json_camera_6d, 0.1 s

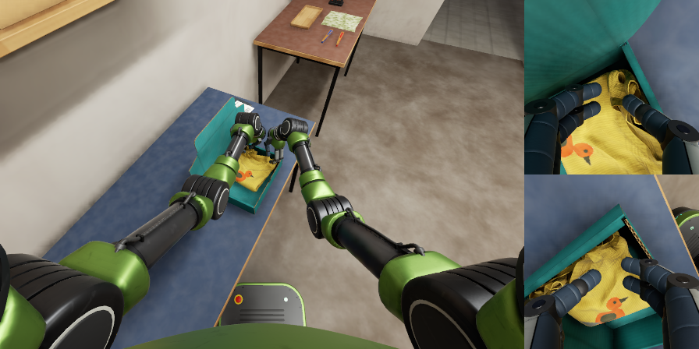R 40 -79 980, -17 60 78, 53 73 -44, 22, tips 0 -20 145, 12 19 146, -12 19 146. L -70 -123 1008, -34 38 86, 83 -30 47, 22, tips 0 20 146, 12 -19 147, -12 -19 146. Base. Head 0 58. Camera 880, 0 -53 -85
{"right": {"position": [0.040, -0.079, 0.980], "rotation": [0.835, -0.338, 0.435, 0.525, 0.727, -0.442], "gripper": 0.022, "thumb": [0.000, -0.020, 0.145], "index": [0.012, 0.019, 0.146], "middle": [-0.012, 0.019, 0.146]}, "left": {"position": [-0.070, -0.123, 1.008], "rotation": [-0.437, -0.874, 0.211, 0.831, -0.302, 0.466], "gripper": 0.022, "thumb": [0.000, 0.020, 0.146], "index": [0.012, -0.019, 0.147], "middle": [-0.012, -0.019, 0.146]}, "base": [0.000, 0.000, 0.000], "head": [0.002, 1.012]}

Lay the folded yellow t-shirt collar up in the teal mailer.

{"right": {"position": [0.045, -0.087, 0.962], "rotation": [0.802, -0.436, 0.407, 0.581, 0.729, -0.363], "gripper": 0.022, "thumb": [0.000, -0.020, 0.145], "index": [0.012, 0.019, 0.146], "middle": [-0.012, 0.019, 0.147]}, "left": {"position": [-0.064, -0.131, 0.992], "rotation": [-0.436, -0.875, 0.210, 0.840, -0.312, 0.445], "gripper": 0.022, "thumb": [0.000, 0.021, 0.146], "index": [0.012, -0.019, 0.147], "middle": [-0.012, -0.019, 0.146]}, "base": [0.000, 0.000, 0.000], "head": [0.001, 1.012]}
